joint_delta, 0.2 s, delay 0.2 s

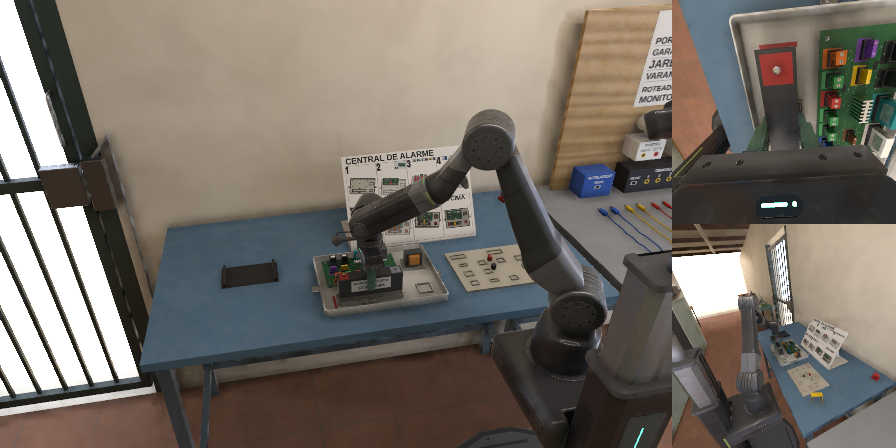R joints -63 40 85 0 56 152, 350 419 884, 0 0 -100, 100 1 0, 35. Torso joints 410. Base. Camera -752 668 1771, 84 -12 -53, -17 -99 -3

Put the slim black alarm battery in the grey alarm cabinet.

R500502502500497500490
